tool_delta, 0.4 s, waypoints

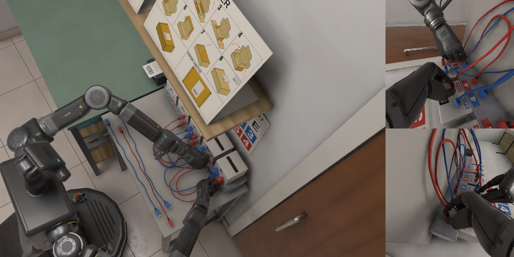R 225 1499 412, 77 50 39, -45 0 89, 0, tips 11 37 124, 26 54 126, 7 45 63, -11 43 56, -22 42 51. L 172 1419 511, 68 63 39, -49 0 87, 1, tips 14 -36 124, 16 -59 126, 7 -46 62, -10 -43 56, -22 -42 51. Base. Camera 1544, 8 91 41, 100 -8 0

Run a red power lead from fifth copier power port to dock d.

R500501499500500500501t505509497i492493496m500500503r500499502l501499502 L500499498500500500499t500496499i500504499m500500500r500500500l500500500 B500500500
